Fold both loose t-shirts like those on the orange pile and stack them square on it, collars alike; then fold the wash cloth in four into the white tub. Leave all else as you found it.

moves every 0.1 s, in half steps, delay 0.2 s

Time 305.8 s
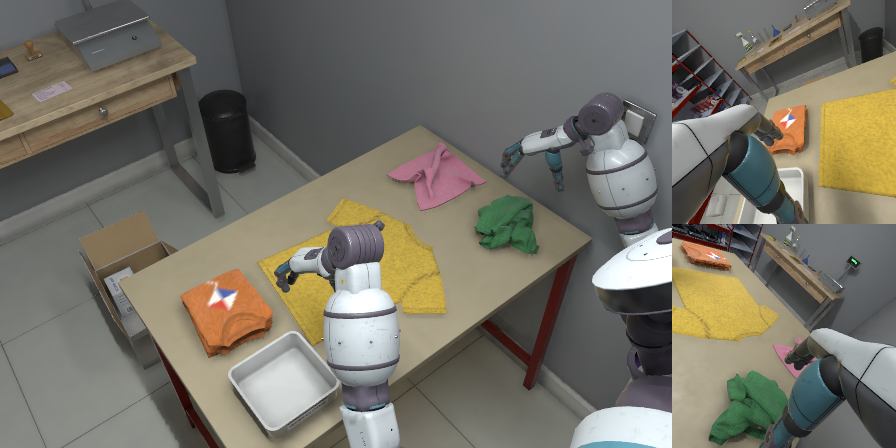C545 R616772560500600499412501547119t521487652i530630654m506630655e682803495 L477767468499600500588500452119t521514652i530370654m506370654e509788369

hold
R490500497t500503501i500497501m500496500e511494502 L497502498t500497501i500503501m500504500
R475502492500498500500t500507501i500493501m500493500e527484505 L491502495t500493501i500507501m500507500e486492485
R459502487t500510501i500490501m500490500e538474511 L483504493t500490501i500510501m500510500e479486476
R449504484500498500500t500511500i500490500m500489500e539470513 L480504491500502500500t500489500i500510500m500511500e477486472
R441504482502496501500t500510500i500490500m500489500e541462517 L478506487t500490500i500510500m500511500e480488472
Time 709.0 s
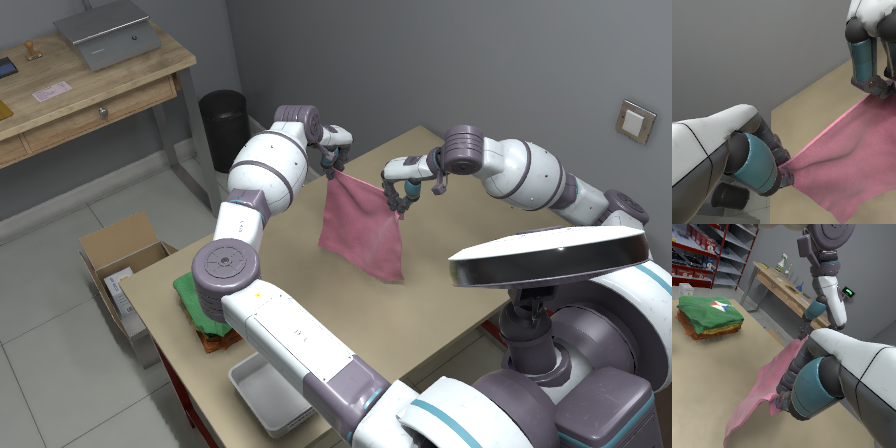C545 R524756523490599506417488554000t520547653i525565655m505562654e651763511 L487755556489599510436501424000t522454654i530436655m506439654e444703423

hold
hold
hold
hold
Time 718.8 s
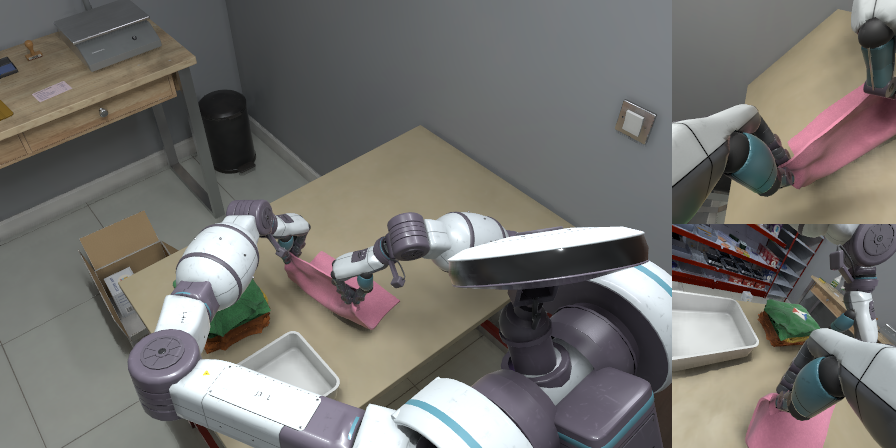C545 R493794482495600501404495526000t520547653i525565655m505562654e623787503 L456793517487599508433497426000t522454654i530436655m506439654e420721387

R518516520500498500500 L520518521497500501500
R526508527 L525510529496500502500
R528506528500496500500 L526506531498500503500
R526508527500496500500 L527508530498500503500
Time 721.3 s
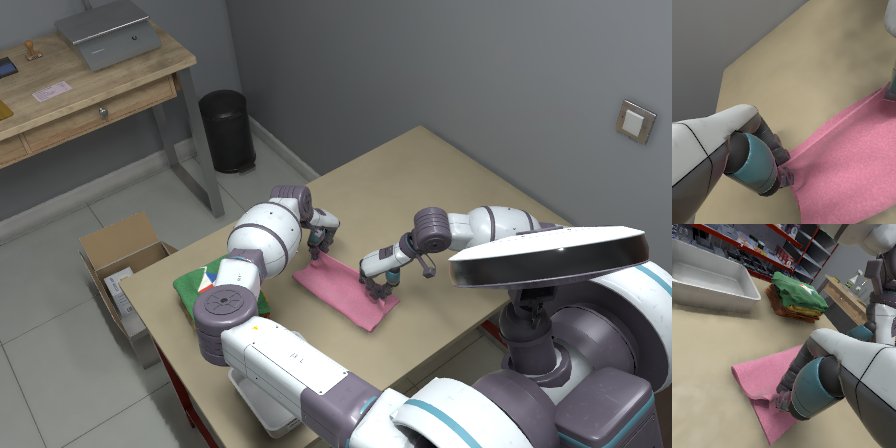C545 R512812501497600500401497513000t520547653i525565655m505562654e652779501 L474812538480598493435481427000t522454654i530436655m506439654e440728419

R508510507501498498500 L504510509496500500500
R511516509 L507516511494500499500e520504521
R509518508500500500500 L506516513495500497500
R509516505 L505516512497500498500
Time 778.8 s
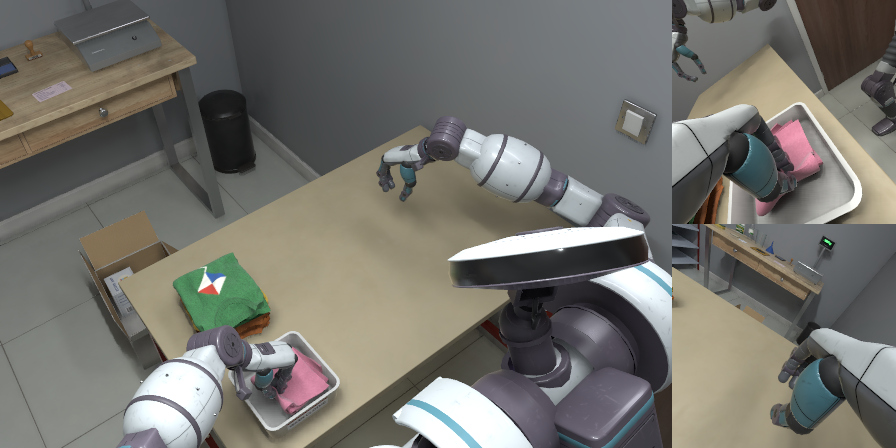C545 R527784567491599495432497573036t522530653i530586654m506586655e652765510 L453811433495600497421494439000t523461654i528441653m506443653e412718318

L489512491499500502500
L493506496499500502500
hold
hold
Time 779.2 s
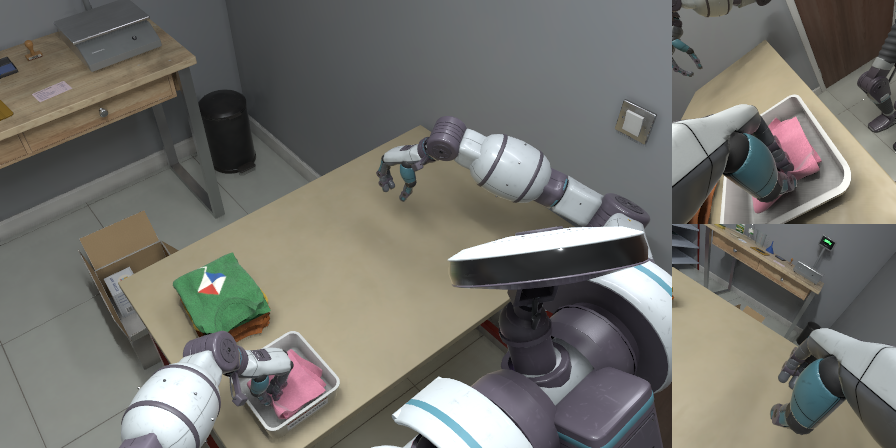C545 R527784567491599495432497573036t522530653i530586654m506586655e652765510 L450813431494600495421493439000t523461654i528441653m506443653e413719317

hold
L500502500497500505500
L498502499495500509500
L500502500492500509500e496486519
L500502500491500511500
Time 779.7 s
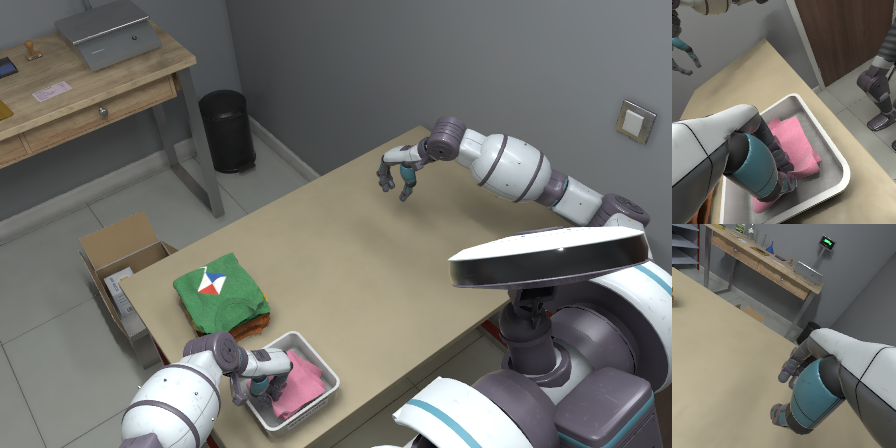C545 R527784567491599495432497573036t522530653i530586654m506586655e652765510 L450813431491599493421489440000t523461654i528441653m506443653e412718318

L500502500491502511500
L499502497492500509500
hold
L498500499498500503500
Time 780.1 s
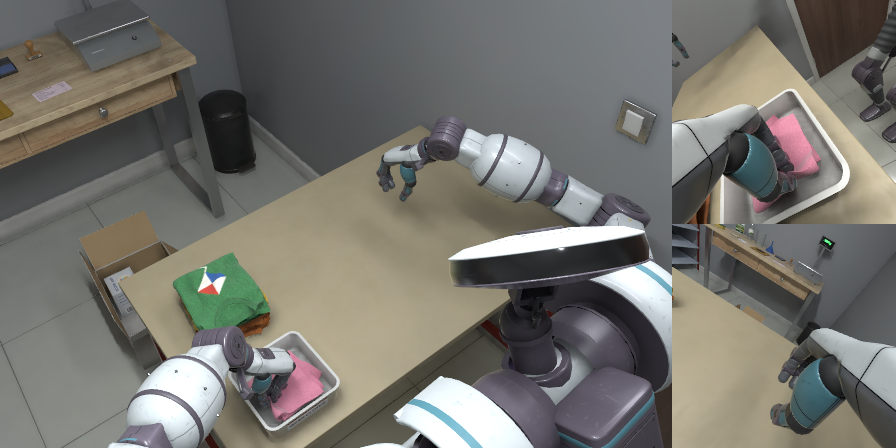C545 R527784567491599495432497573036t522530653i530586654m506586655e652765510 L450814431484598488422481441000t523461654i528441653m506443653e412716322

hold
L500500500
hold
Lm500502499
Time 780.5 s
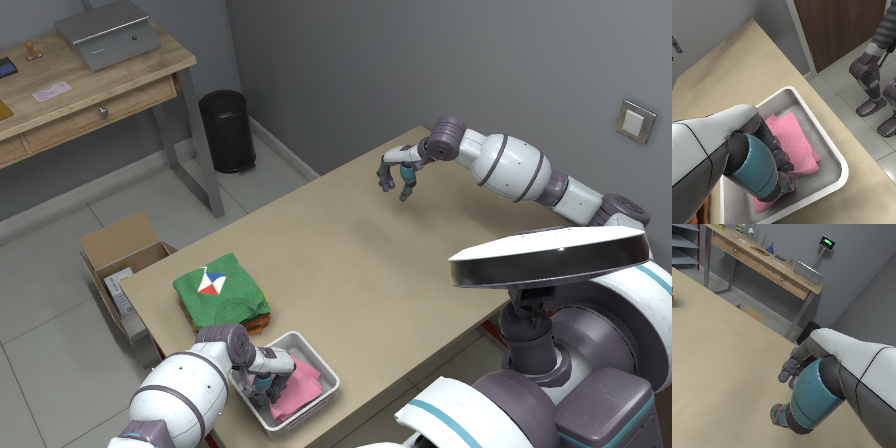C545 R527784567491599495432497573036t522530653i530586654m506586655e652765510 L449814431482598487423478441000t523461654i528441653m506443653e412716323

Lt500485496i501497501m500495500
L502500501t499497498i501487502m500488501
Lt498505499i501483500m500474503
Lt499508499i501480500m500479501
Lt499509501i501483500m500485500
Lt500504500i500491500m500494499
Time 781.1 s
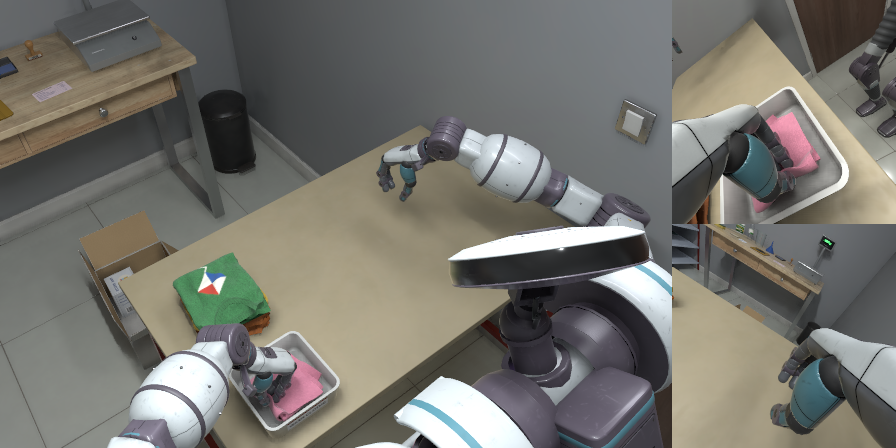C545 R527784567491599495432497573036t522530653i530586654m506586655e652764510 L449814431482598487423478441014t522462653i529429654m506425655e412716323

Lm500498500
hold
Lm500501500
hold
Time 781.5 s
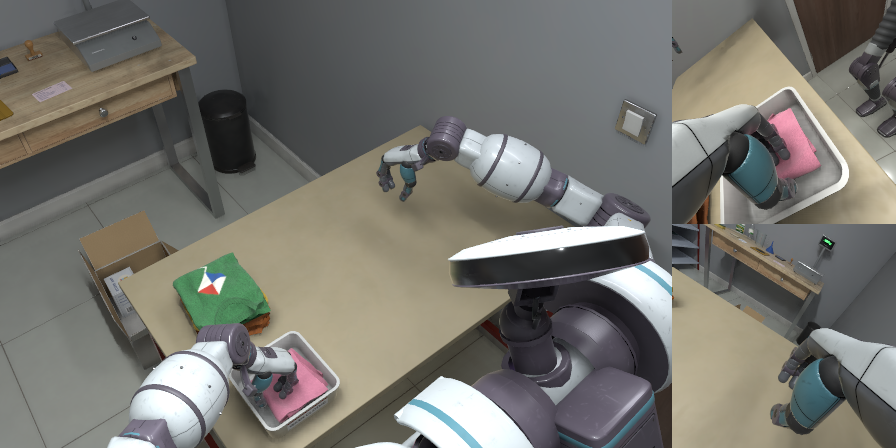C545 R527784567491599495432497573036t522530653i530586654m506586655e652764510 L449814431482598487422478441030t522467653i530417654m506417654e412716323

L502500501
L502498501i500500501
L502496501
L502496501
L502492501
L502488501
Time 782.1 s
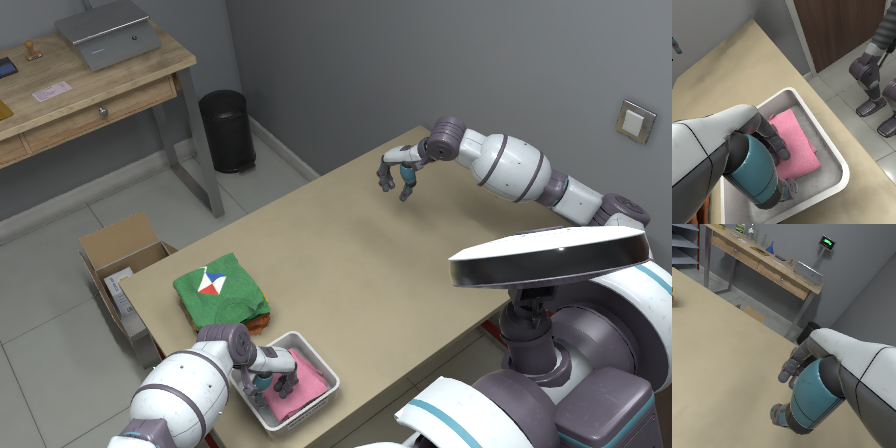C545 R527784567491599495432497573036t522530653i530586654m506586655e652764510 L450813431482598487422478441030t522468653i530417655m506417654e411716323

L500484500
L500480500
L499474502
L500468500e501484498
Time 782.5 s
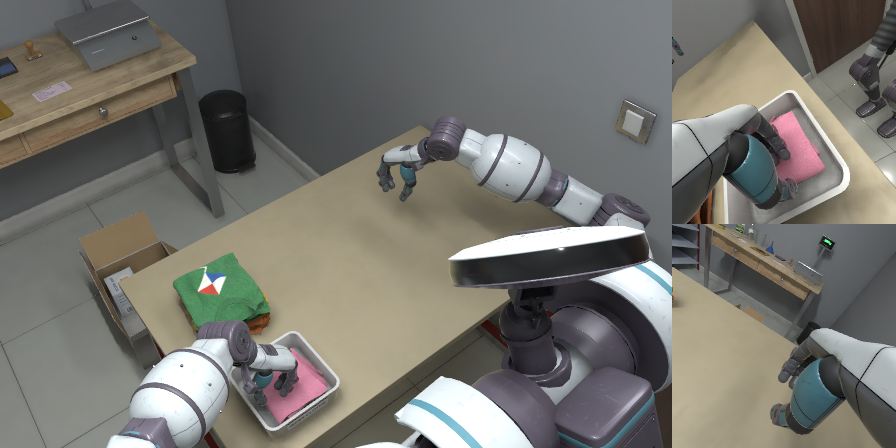C545 R527784567491599495432497573036t522530653i530586654m506586655e652765510 L450810431482598487422478441030t522468653i530417655m506417654e412715322

L500464500499500497500e501484494
L502458501e501484494
L503454502e501482494
L504456500
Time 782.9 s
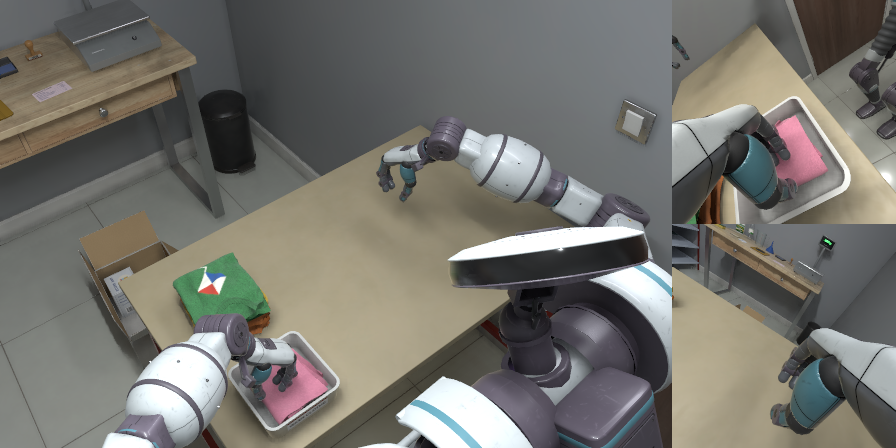C545 R527784567491599495432497573036t522530653i530586654m506586655e652764510 L450804431483598487422479441030t522468653i530417655m506417654e412712321

L502456504
L502464504
L501478503
hold
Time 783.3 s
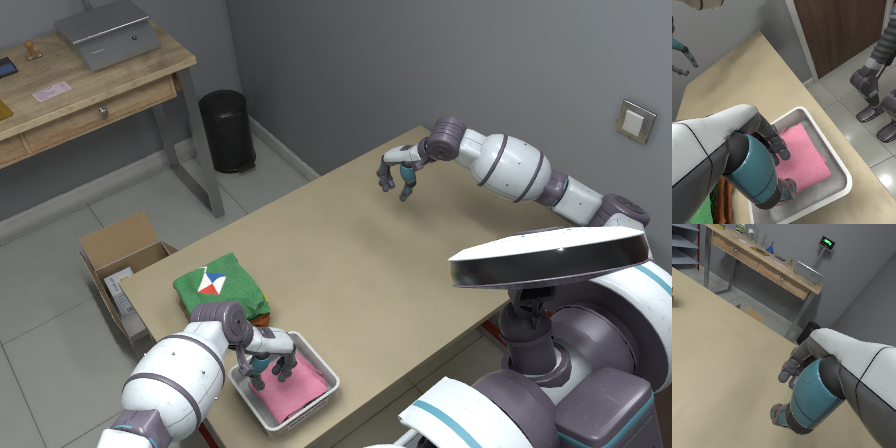C545 R527784567491599495432497573036t522530653i530586654m506586655e652765510 L451795432483598487422479441030t522468653i530417655m506417654e412709320

hold
hold
R500496500t500496500i500504500m500504500 L502494501500498500500t500504501i500496500m500496501
R500494500t500493500i500507500m500507500 L503486502t500507501i500492500m500492501
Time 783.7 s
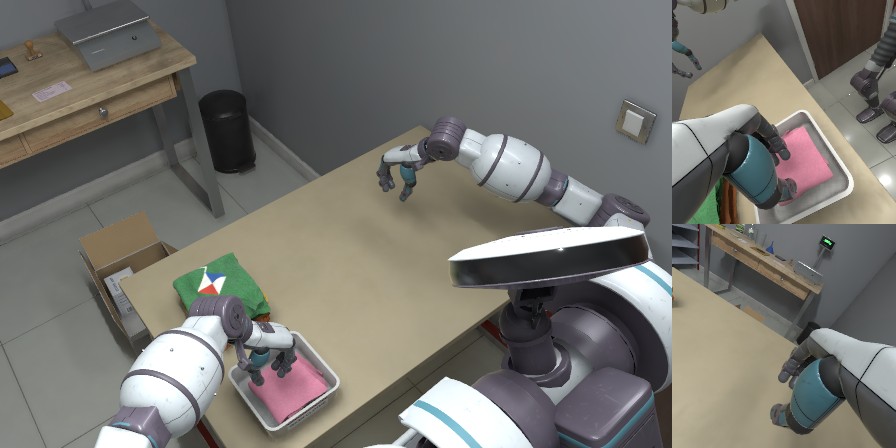C545 R527784567491599495432497573036t522530653i530586654m506586655e652765510 L451793432483598487422479441030t522468653i530417655m506417654e412709320

R501490498t500490500i500510500m500510500 L505480503503496499500t500510500i500490499m500489500
R501490498t500489500i500511500m500511500 L505478503504494498500t500511500i500489500m500489500
R499486497t500488500i500511500m500511500 L505474503504492498500t500512500i500489500m500489500
R498486499t500488500i500511500m500511500 L504470505502492497500t500512500i500489500m500489500
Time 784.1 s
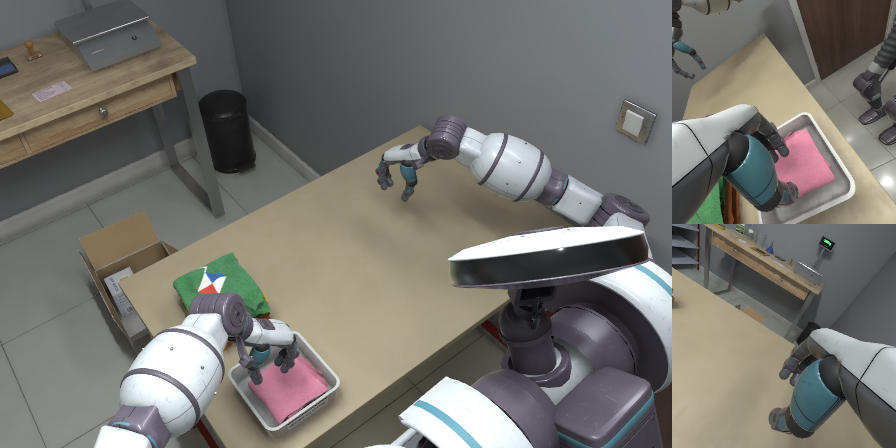C545 R527782567491599495432497573055t522521653i530596654m506596655e652764510 L452789432484598488424480438050t521477653i530406655m506406654e412708319

R498486499t500488500i500511500m500511500 L506470506502494497500t500512500i500489500m500489500
R500488500t500489500i500511500m500511500 L506470506502494497500t500511500i500489500m500489500e502488489
R501486498t500489500i500511500m500511500 L504470505504492498500t500511500i500489500m500489500e503486490
R501484498t500489500i500511500m500511500 L504470505504492498500t500511500i500489500m500489500
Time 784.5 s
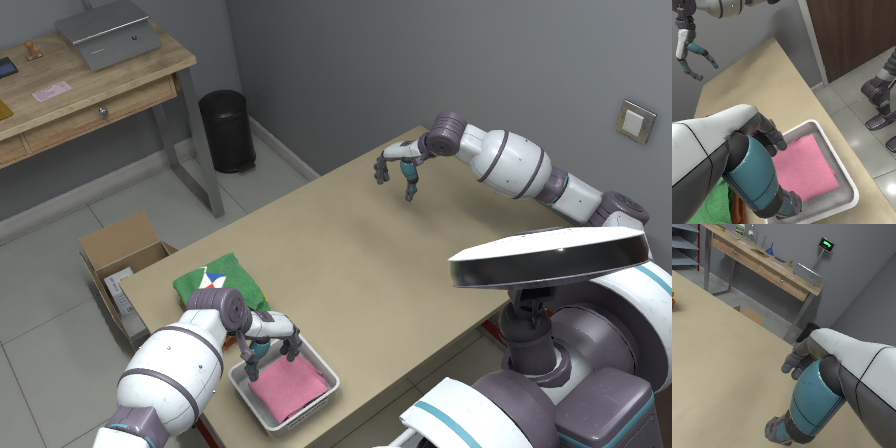C545 R527779567491599495432497573084t521506653i530610655m506610655e651763511 L453783433487598489427483434079t521492653i530392655m506392655e413707317

R501488498t500489500m500511500 L507472504502492497500t500512500i500489500m500489500
R498484499t500490500i500509500m500511500 L506468506502492497500t500511500i500491500m500489500
R498484499t500491499m500510500 L506470506504492498500t500511499i500493500m500489500
R499486497i500505500 L504472505504494498500t500507498i500494499m500492499
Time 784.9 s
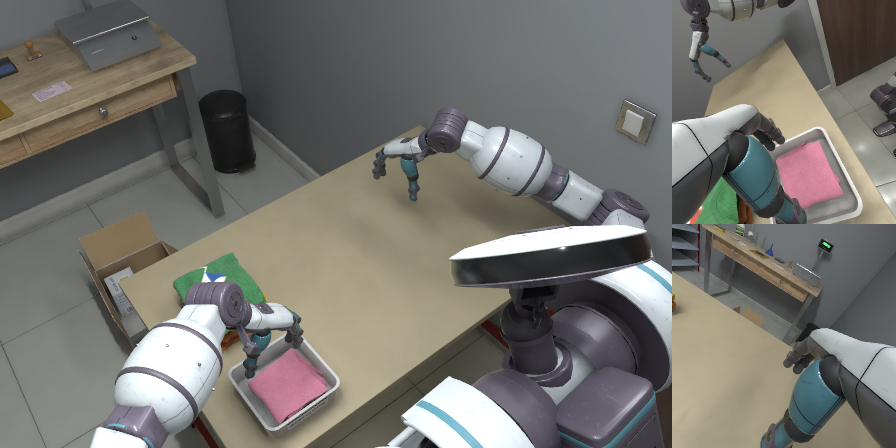C545 R527776566491599495432497573111t521492653i530623655m506624655e651762511 L454777435489599490431486429108t521507654i530378655m506378655e413705315

R501486498i500503499 L504470505504494498500i500495499m500495500
R501486498 L506468506502492497500m500498500
R500486500 L507470504502492497500t500501500
R500486500 L506470506502492497500
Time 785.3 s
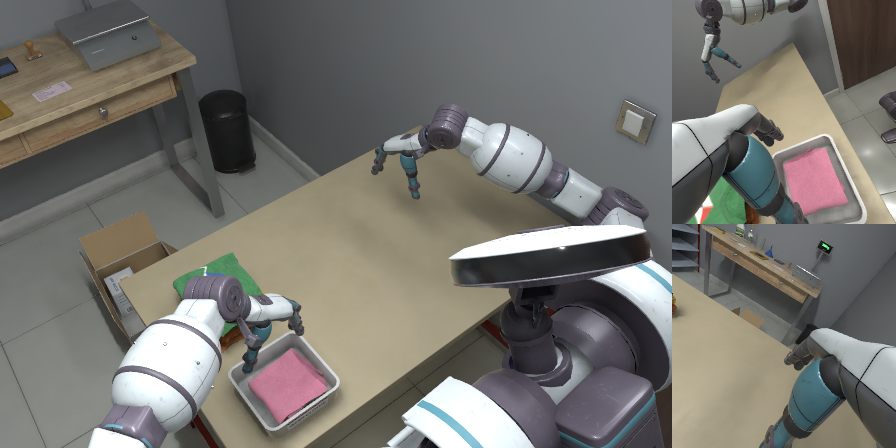C545 R527773566491599495432497573119t521487652i530627654m506630655e651761512 L455770436492599492434488426119t521513652i530371654m506370655e414704314

R498486499e498498503 L504470505505492496500e503488490
R499484497e499494506 L504470505505492496500
R501486498 L505470503504492498500
R501484498 L507470504502494497500
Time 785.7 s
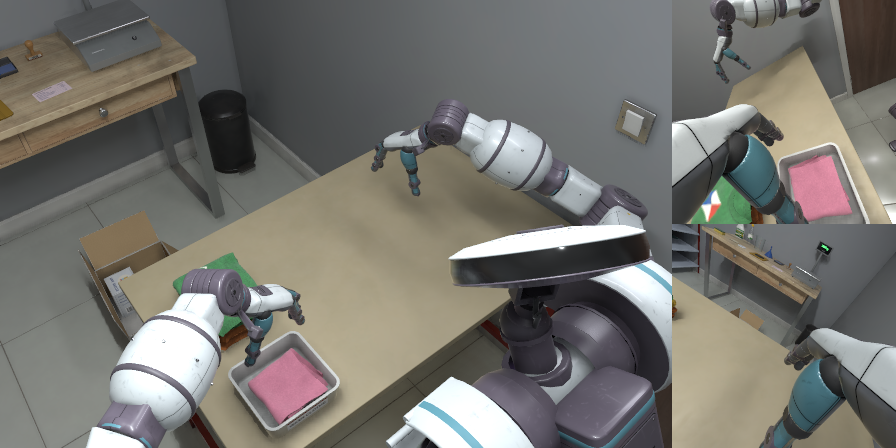C545 R526770566491599495432497573119t521486652i530627654m506630655e650760513 L457764437495600494438492422119t521514652i530372654m506370655e414702312

R498486499 L507472504502494497500
R498488499 L504476505502494497500
R500492500 L502480504503494499500
R501492498 L503484502
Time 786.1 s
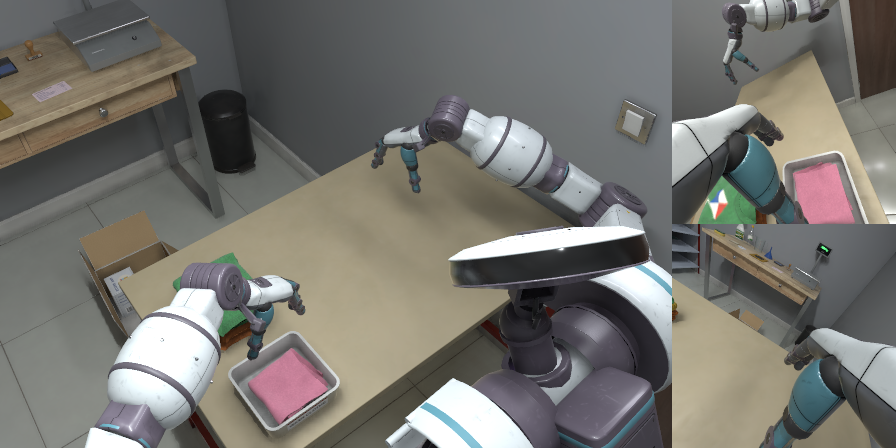C545 R526767566491599495432497573119t521486652i530627654m506630655e649759513 L458759438497600495442494419119t521514652i530372654m506370655e415701311

L502492501501498498500
R500498500
L500500500
hold
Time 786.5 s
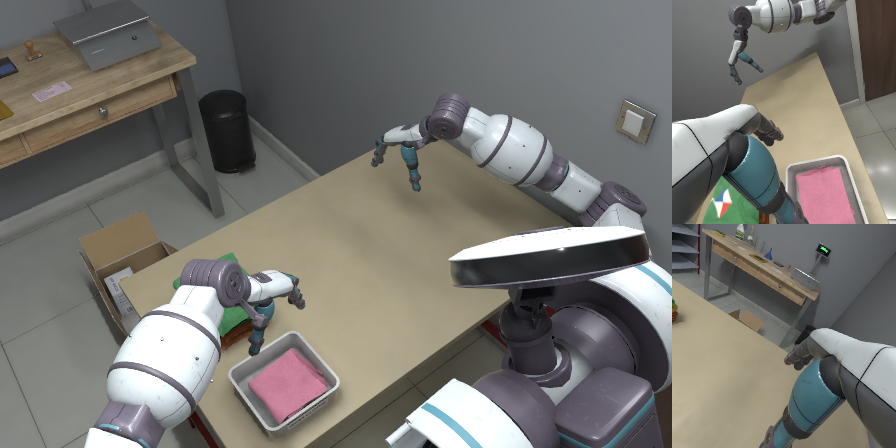C545 R527766565491599495432497573119t521486652i530627654m506630655e649759513 L458756438498600496444496417119t521514652i530372654m506370655e415701311

hold
L500500500
hold
hold
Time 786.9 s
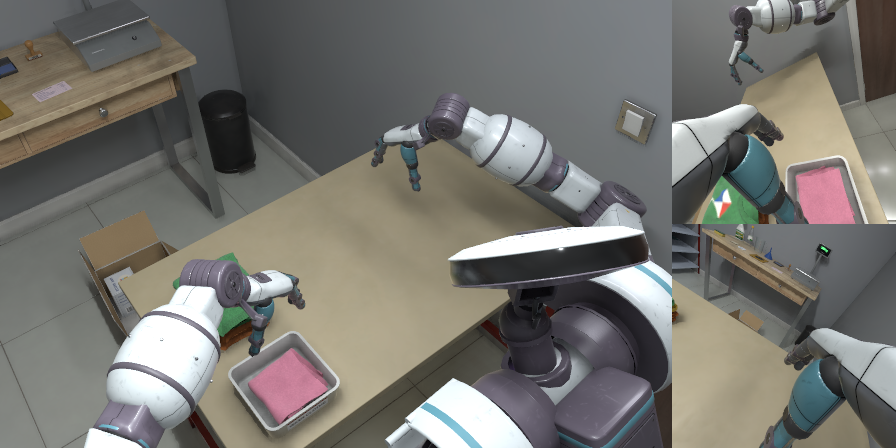C545 R527766565491599495432497573119t521486652i530627654m506630655e649759513 L458756438498600496444496418119t521514652i530372654m506370655e415701311

hold
hold
hold
hold
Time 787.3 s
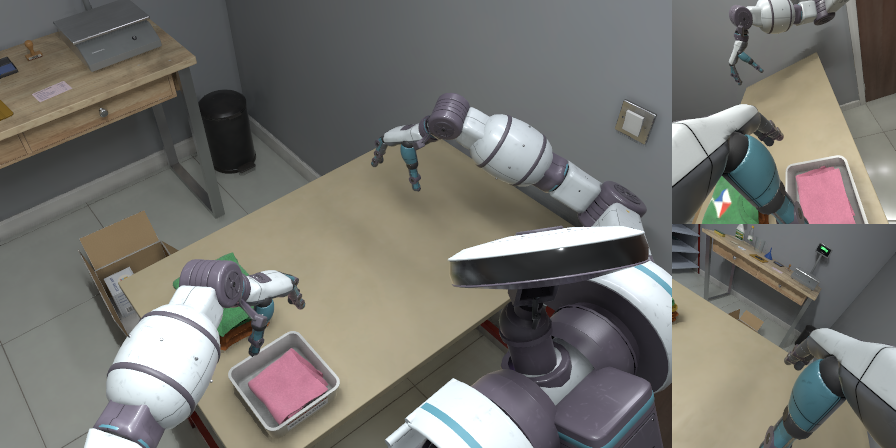C545 R527766565491599495432497573119t521486652i530627654m506630655e649759513 L458756438498600496444496418119t521514652i530372654m506370655e415701311

done
